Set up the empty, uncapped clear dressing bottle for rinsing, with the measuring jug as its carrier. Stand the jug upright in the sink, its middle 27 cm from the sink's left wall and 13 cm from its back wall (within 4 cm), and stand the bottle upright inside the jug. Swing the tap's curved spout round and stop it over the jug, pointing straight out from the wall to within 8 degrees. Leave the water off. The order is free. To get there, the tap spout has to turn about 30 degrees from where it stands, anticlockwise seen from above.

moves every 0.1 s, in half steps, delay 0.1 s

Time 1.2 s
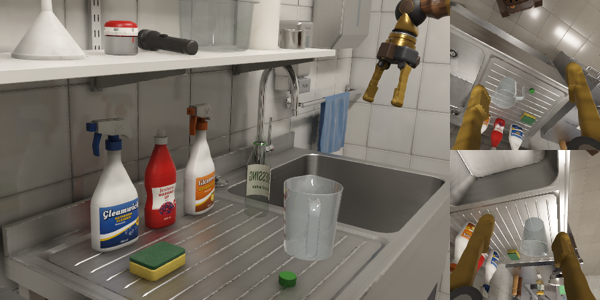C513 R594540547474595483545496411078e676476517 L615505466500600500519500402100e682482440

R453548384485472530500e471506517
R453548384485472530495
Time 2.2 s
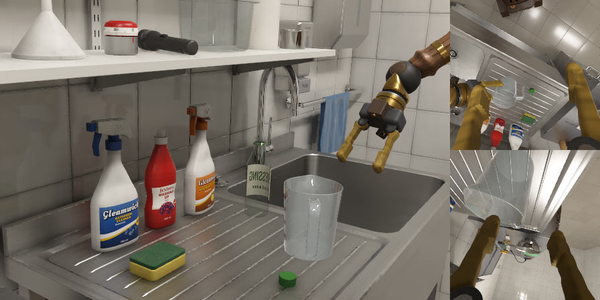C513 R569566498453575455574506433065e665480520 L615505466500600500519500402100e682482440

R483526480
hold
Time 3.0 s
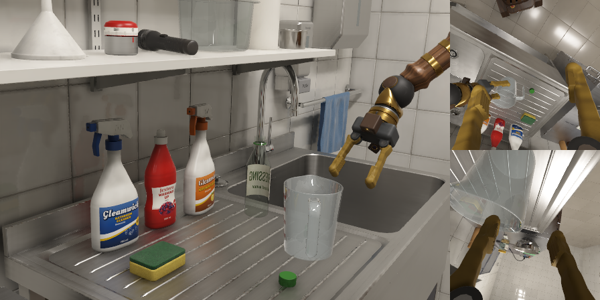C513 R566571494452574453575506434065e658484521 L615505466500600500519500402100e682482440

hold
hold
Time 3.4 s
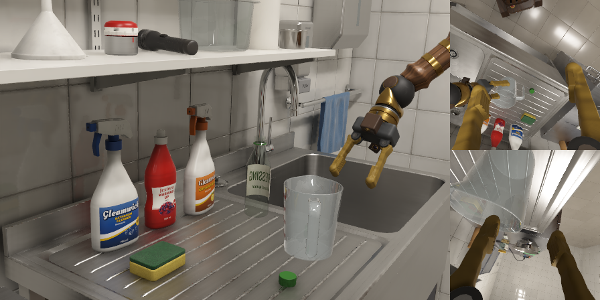C513 R566571494452574453575506434065e659484521 L615505466500600500519500402100e682482440

R498504497
R492514491501500502493
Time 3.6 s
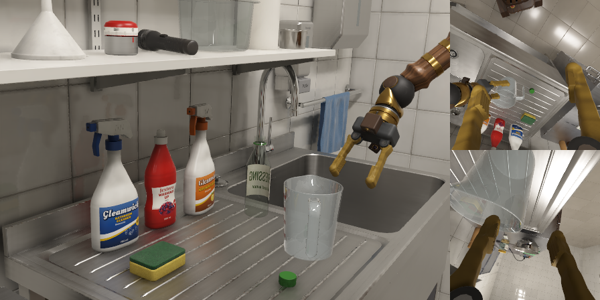C513 R566571494452574453575506434065e659484521 L615505466500600500519500402100e682482440

R484530481
R479542475500500500490e442562472
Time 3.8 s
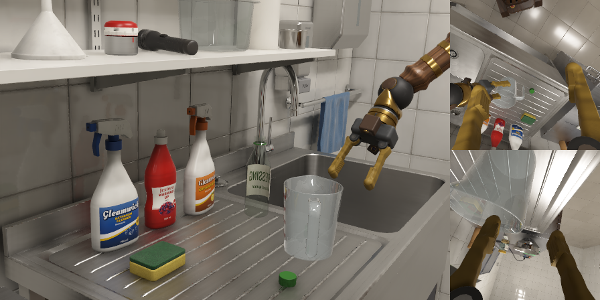C513 R565572493452574453575507434060e658485521 L615505466500600500519500402100e682482440

R474546471
R474546471
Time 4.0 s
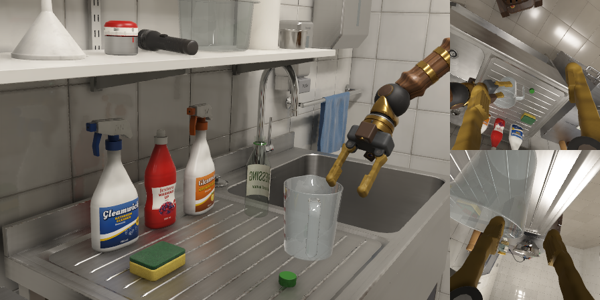C513 R563576491452574453575507434054e655487520 L615505466500600500519500402100e682482440

R477538476
R485530483499502503500
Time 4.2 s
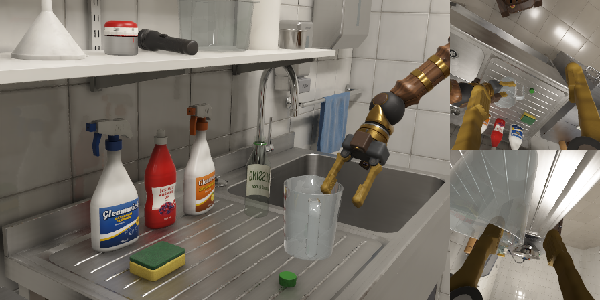C513 R560580488452575453575506434054e652491518 L615505466500600500519500402100e682482440

R494516490
R501506497499502503497
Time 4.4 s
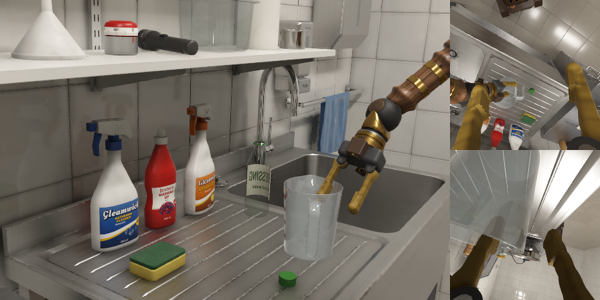C513 R558583486452574453575507434054e649494517 L615505466500600500519500402100e683481440

hold
R505500504500500500460
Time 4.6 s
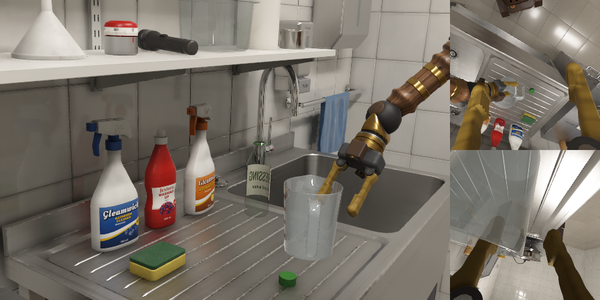C513 R558583486451574454574507433052e649494517 L615505466500600500519500402100e683482440

R504498502500500500460
R505498501500500500460
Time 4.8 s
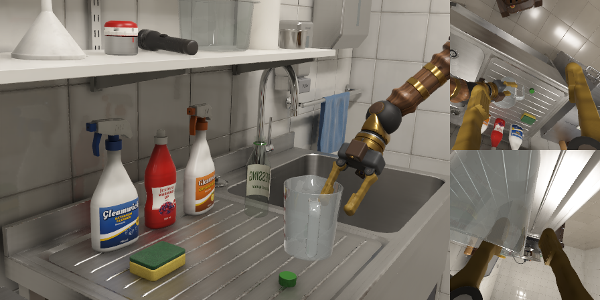C513 R558583486451574454574507433032e649494517 L615505466500600500519500402100e682482440

R505498501
hold
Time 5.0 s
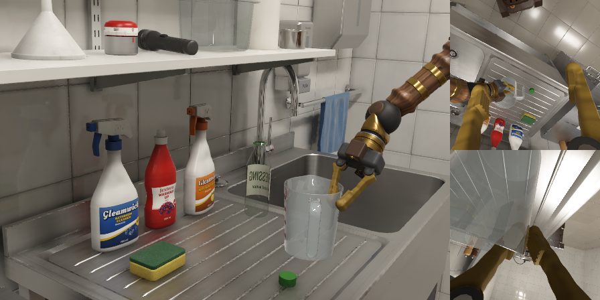C513 R558583486452574454574507433002e649494517 L615505466500600500519500402100e682482440

hold
hold
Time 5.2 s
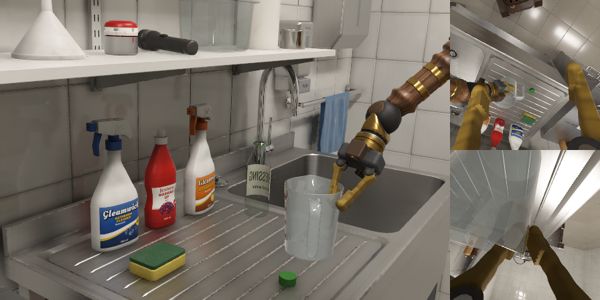C513 R558583486452574454574507433002e649494517 L615505466500600500519500402100e682482440

R504490502
R504478502
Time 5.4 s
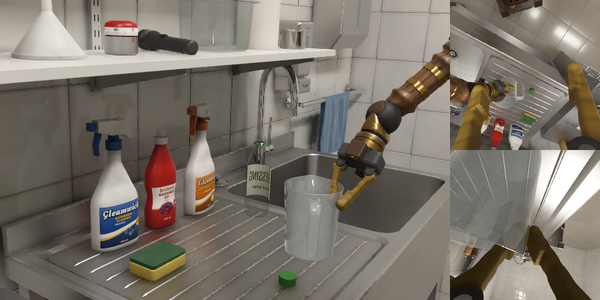C513 R558583486452574454574507433002e649494517 L615505466500600500519500402100e682482440

R504456502
R505442501e497506495
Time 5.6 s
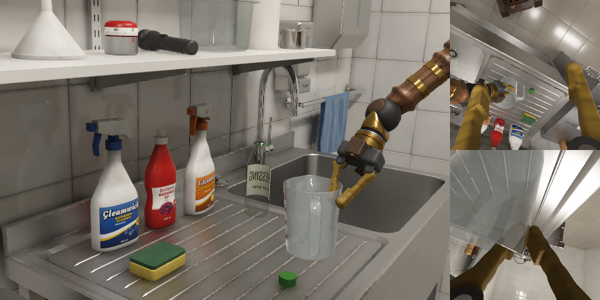C513 R558581486452574454574507433002e649494517 L615505466500600500519500402100e682482440

R505442501
R505454501
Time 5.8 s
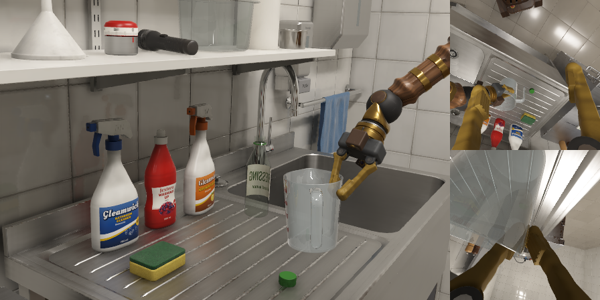C513 R558576486452574454574507433002e651492517 L615505466500600500519500402100e682482440

R504474502
hold
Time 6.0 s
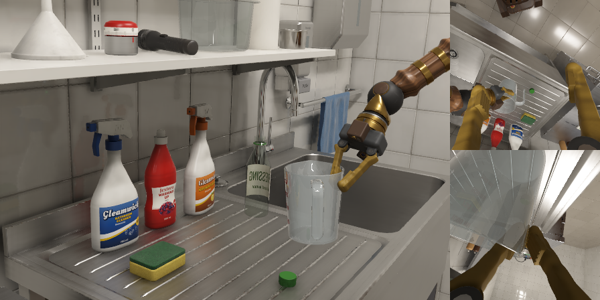C513 R558573486452574454574507433002e653490517 L615505466500600500519500402100e682482440

hold
hold
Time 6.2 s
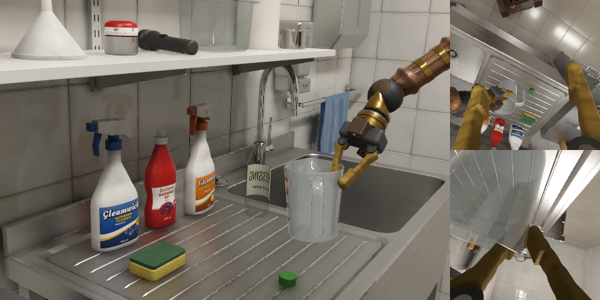C513 R558572486452574454574507433002e653490517 L615505466500600500519500402100e682482440

R512498512501504502500
R521500525504508502500
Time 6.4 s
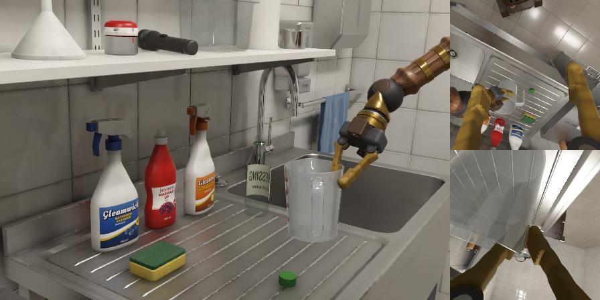C513 R558572486452574454574507433002e653490517 L615505466500600500519500402100e682482440

R535500547506516503500
R546500570510524501500
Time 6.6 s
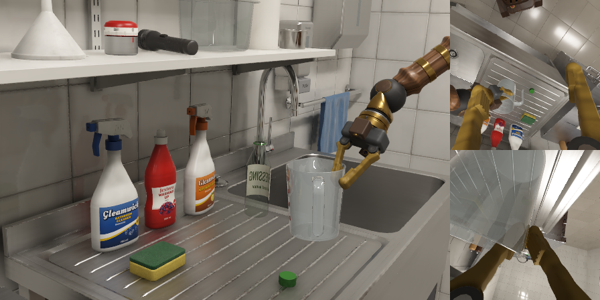C513 R559572488450575456572508431002e654489517 L615505466500600500519500402100e682482440

R554500596509530499500
R557500613507534500500e513484518
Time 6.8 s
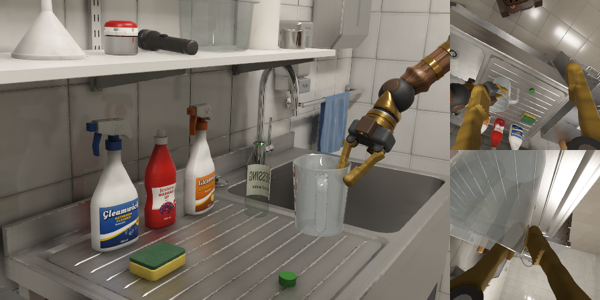C513 R563572494447576462567510426002e657486519 L615505466500600500519500402100e682482440

R552502625504536500500e507486531
R546502630503536501500e501492537
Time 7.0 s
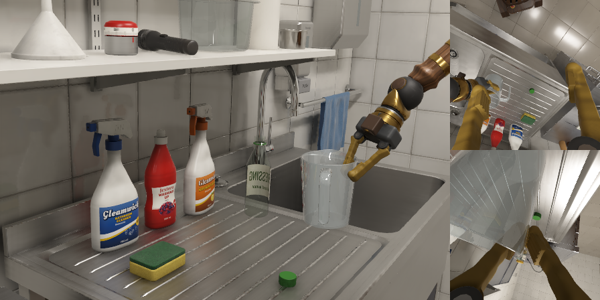C513 R568572504443576469559512420002e661482522 L615505466500600500519500402100e682482440

R537502634500536500500e491498540
R528502634500536500500
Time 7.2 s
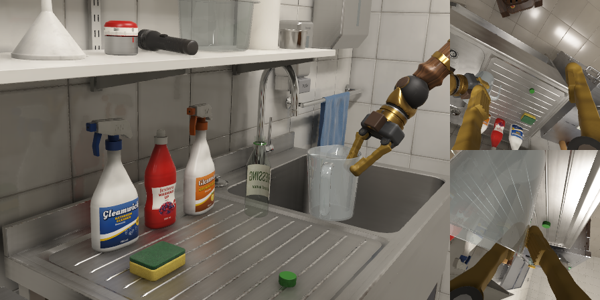C513 R570573512441577474553512416002e664479526 L615505466500600500519500402100e682482440

R517502636500534500500
R510504636500534500500
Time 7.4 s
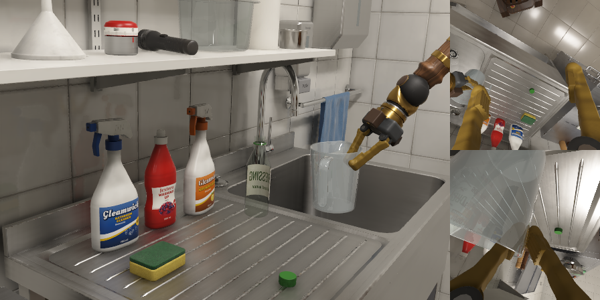C513 R573573526438577482541511410002e666477531 L615505466500600500519500402100e682482440

R504508637500534500500e459522529
R500514634501534502500
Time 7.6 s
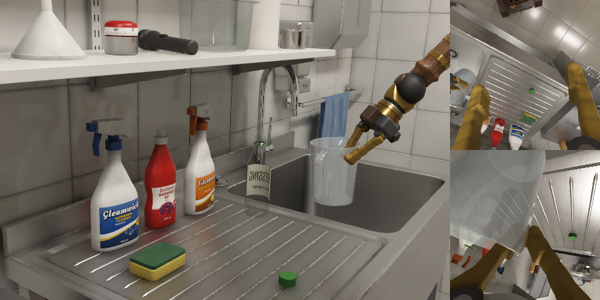C513 R573573538437577488532511406002e666476536 L615505466500600500519500402100e682482440

R499524628503534501500
R499536626503534501500
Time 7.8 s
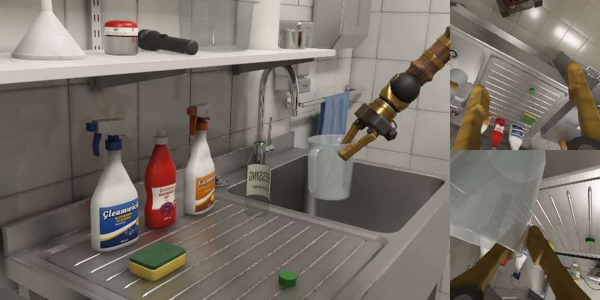C513 R572574550436577494522511403002e665477540 L615505466500600500519500402100e682482440

R499550621502534499500
R496562616500534500500
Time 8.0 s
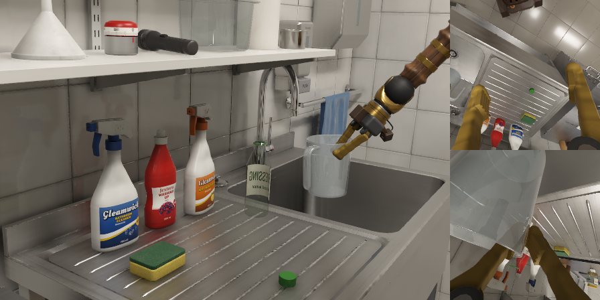C513 R571577561436577501512511401002e662478543 L615505466500600500519500402100e682482440

R496574607501534502500
R494582601503534501500
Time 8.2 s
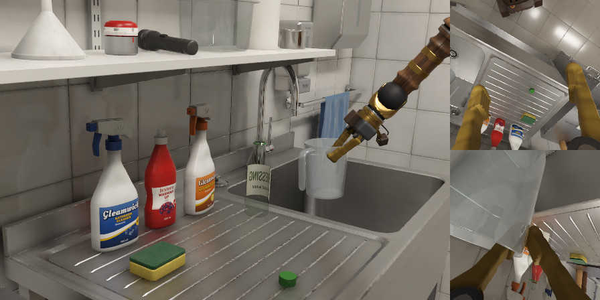C513 R571581569436577505505511401002e657482544 L615505466500600500519500402100e682482440

R496588595503532501500
R496592593501532502500
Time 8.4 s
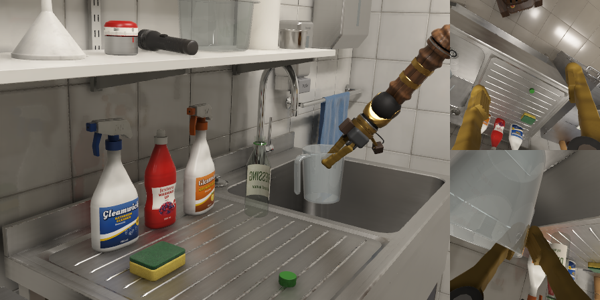C513 R569589580437577514492511401002e650488541 L615505466500600500519500402100e682482440

R498596592500532500500
R499596589500530500500e431608536
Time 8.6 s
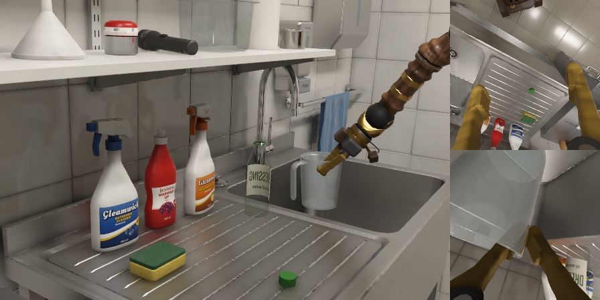C513 R569595586438577518485511402002e643496541 L615505466500600500519500402100e682482440

R499598584500530500500e439610543
R499602582500528500500
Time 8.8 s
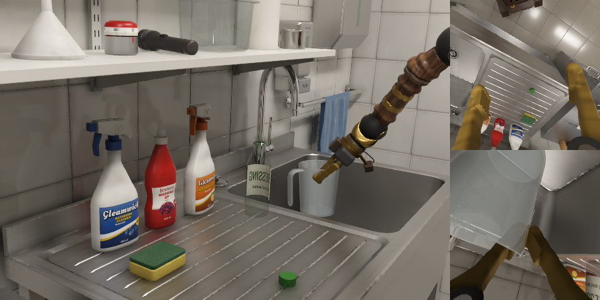C513 R568605596441577525474511404002e637504543 L615505466500600500519500402100e682482440

R501610569500524500500
R502616555500520500500
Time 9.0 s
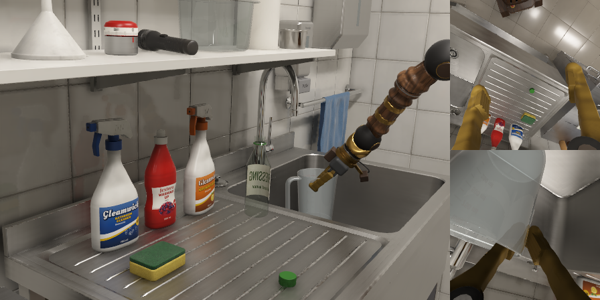C513 R567614603443577530466511407002e633512546 L615505466500600500519500402100e682482440

R503624537500514500500
R504626523500510500500e473636518
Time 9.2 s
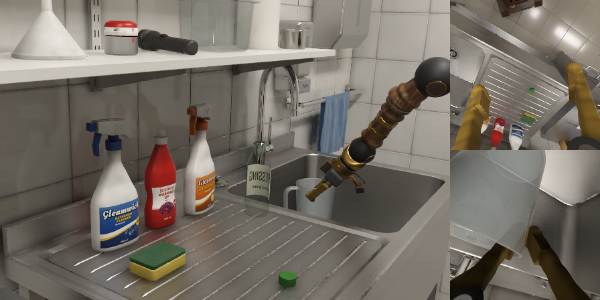C513 R567624608445577533461511409002e629522548 L615505466500600500519500402100e682482440

R505622509e483628519
R507608500e494616513
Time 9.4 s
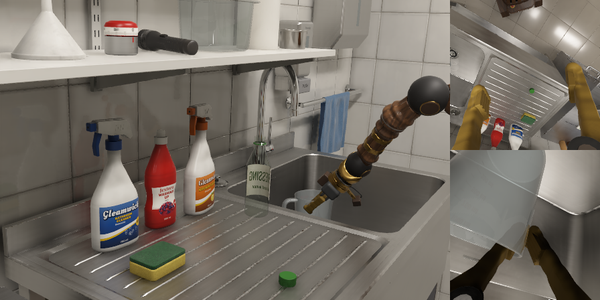C513 R566635611446576535458511410002e626533548 L615505466500600500519500402100e682482440

R508582493e496594514
R508556493e501568509
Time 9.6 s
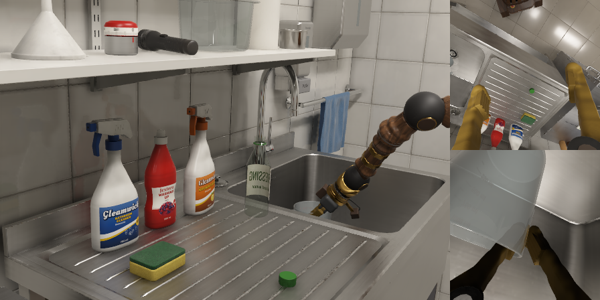C513 R566644611446576535458512410002e625542549 L615505466500600500519500402100e682482440

R508530493
hold
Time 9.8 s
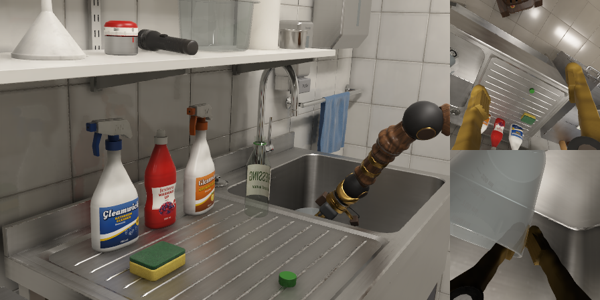C513 R566648611446576535458511410002e625548549 L615505466500600500519500402100e682482440

hold
hold
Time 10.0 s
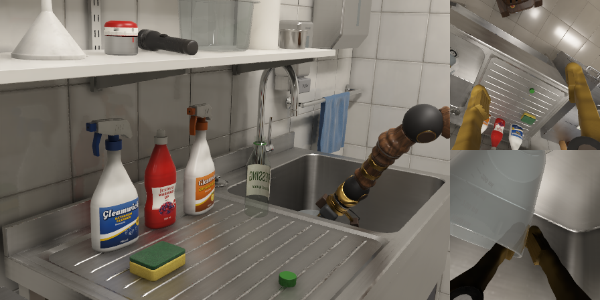C513 R567650611446576535458511410002e625550549 L615505466500600500519500402100e682482440

hold
R505498497
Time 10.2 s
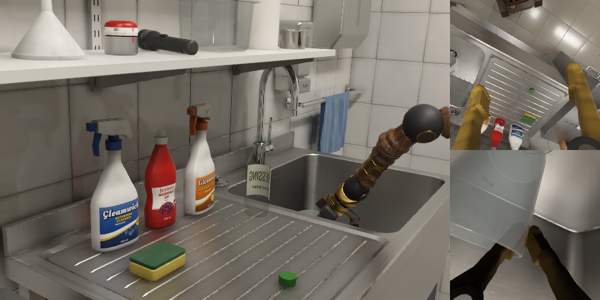C513 R567650611446576535458511410002e625550549 L615505466500600500519500402100e682482440

R505500497
R505502497
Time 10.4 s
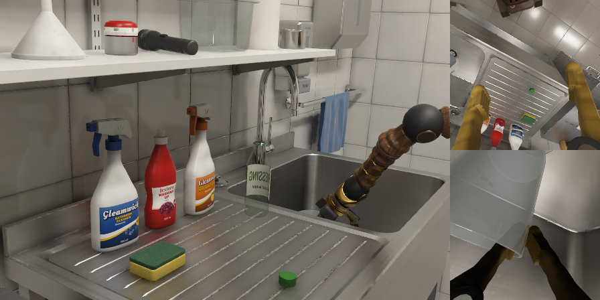C513 R567650611446576535458511410002e625550549 L615505466500600500519500402100e682482440

R505506497
R505508497
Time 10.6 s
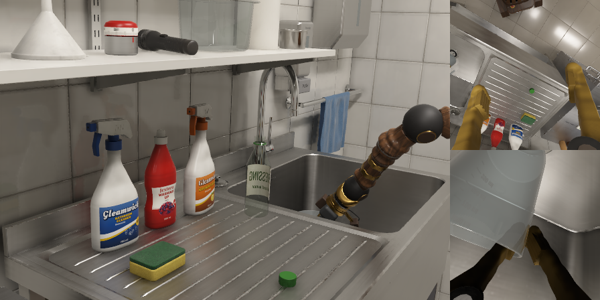C513 R566650611446576535458511410002e625550549 L615505466500600500519500402100e682482440

R505510497
R508512498
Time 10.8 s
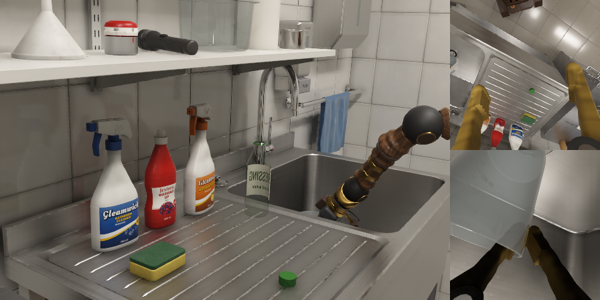C513 R566651611446577535458511410002e625551549 L615505466500600500519500402100e682482440

R508512498
R507512496
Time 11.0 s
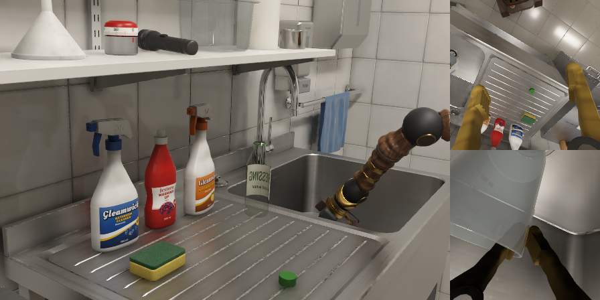C513 R566652611446576535458511410002e625552549 L615505466500600500519500402100e682482440

R507512496
R506498499500500500500
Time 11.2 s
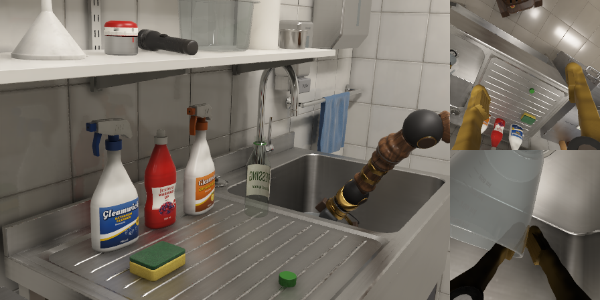C513 R566653611445576535458511410002e625553549 L615505466500600500519500402100e682482440

R506496499
R506496499499500498500
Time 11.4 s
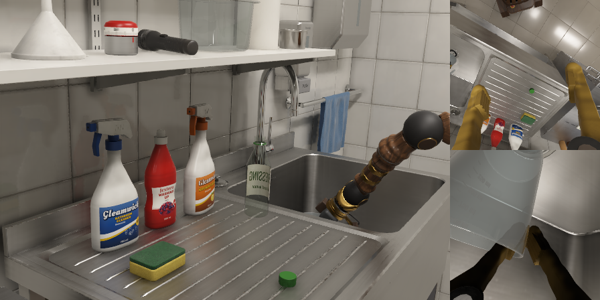C513 R567653611445576535458512410002e625554548 L615505466500600500519500402100e682482440

hold
hold
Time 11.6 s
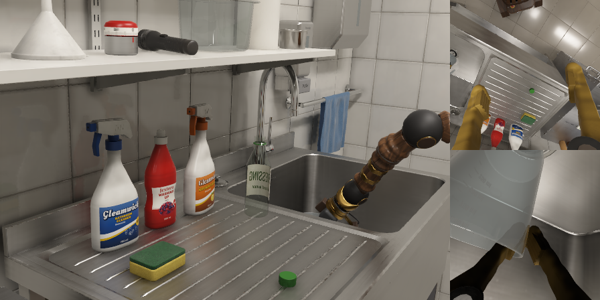C513 R566653611446576535458511410002e625553548 L615505466500600500519500402100e682482440

hold
R505500497500500500540
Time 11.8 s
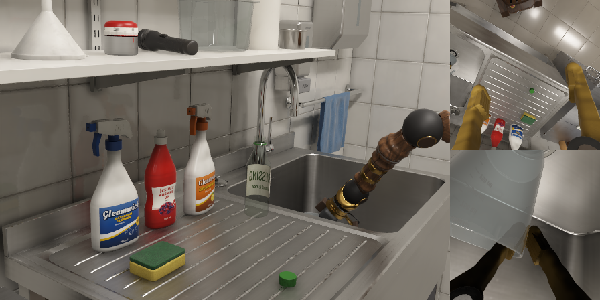C513 R567652611446576535458511410002e625553549 L615505466500600500519500402100e682482440

R505500497499500498540
R507500496499500498540
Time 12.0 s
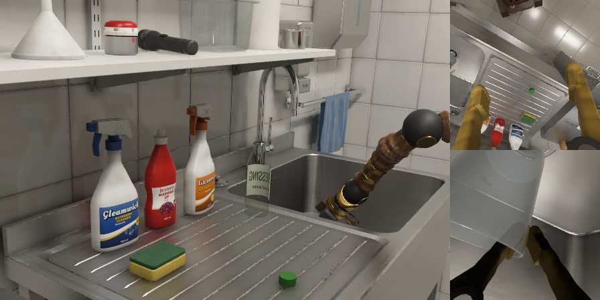C513 R566652611446576535458511410010e625553549 L615505466500600500519500402100e682482440

R505500497500500500532
hold
